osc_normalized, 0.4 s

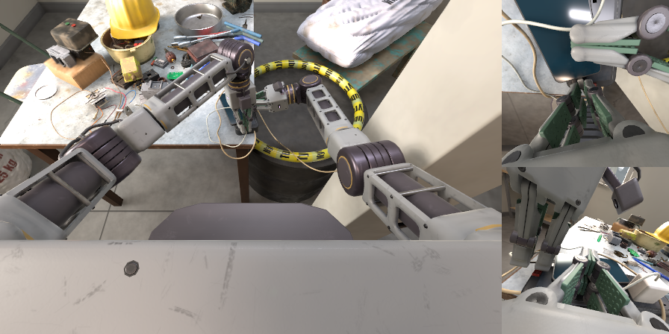R 669 23 810, -9 97 -22, 100 9 2, 0. L 590 23 799, -20 -7 -98, 38 -92 -1, 9. Camera 86 -1 1413, 48 0 -87, 0 -100 0

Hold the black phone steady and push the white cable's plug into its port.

[0.006, 0.003, -0.003, 0.000, 0.000, 0.000, 1.00, 0.017, 0.015, 0.001, 0.026, -0.031, -0.007, 1.00]
